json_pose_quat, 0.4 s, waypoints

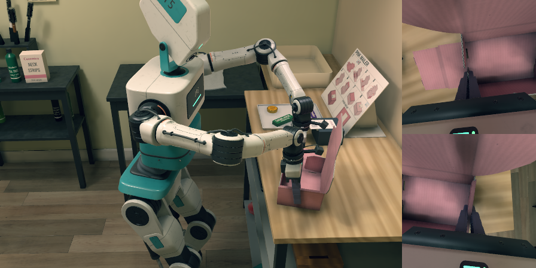R 538 -101 36, 16 0 -99, 1 -100 0, 9. L 515 119 35, 0 0 -100, 2 -100 0, 3. Base. Camera 562 -1318 1031, -25 82 -52, 96 28 -3
{"right": {"position": [0.538, -0.101, 0.036], "rotation": [0.001, 0.997, 0.007, 0.082], "gripper": 0.009}, "left": {"position": [0.515, 0.119, 0.035], "rotation": [0.001, 1.000, 0.012, 0.002], "gripper": 0.003}, "base": [0.000, 0.000, 0.000]}

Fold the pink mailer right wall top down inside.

{"right": {"position": [0.542, -0.100, 0.011], "rotation": [-0.002, 0.997, 0.015, 0.078], "gripper": 0.004}, "left": {"position": [0.514, 0.117, 0.016], "rotation": [0.001, 1.000, 0.016, -0.011], "gripper": 0.000}, "base": [0.000, 0.000, -0.001]}
